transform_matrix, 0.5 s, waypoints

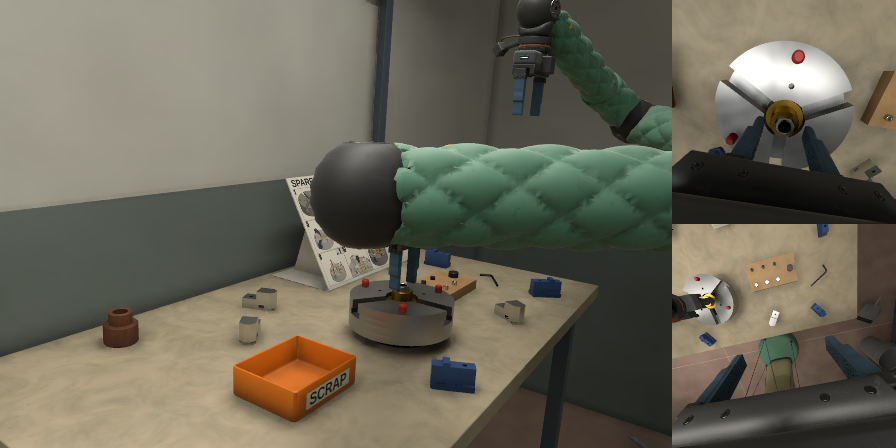R 606 -212 460, 0 0 -100, 0 -100 0, 110. L 716 94 115, 0 0 -100, -4 -100 0, 53. Base. Camera 208 1048 451, 57 -80 -21, -81 -59 5
right matrix: 1.000 0.000 -0.002 0.606 0.000 -1.000 0.000 -0.212 -0.002 0.000 -1.000 0.460; gripper: 0.110
left matrix: 0.999 -0.043 0.000 0.716 -0.043 -0.999 -0.001 0.094 0.000 0.001 -1.000 0.115; gripper: 0.053
base: 0.000 0.000 0.000

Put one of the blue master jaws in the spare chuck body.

right matrix: 1.000 0.000 -0.003 0.605 0.000 -1.000 -0.001 -0.212 -0.003 0.001 -1.000 0.461
left matrix: 0.981 0.193 0.002 0.637 0.193 -0.981 0.002 0.154 0.002 -0.001 -1.000 0.137; gripper: 0.048
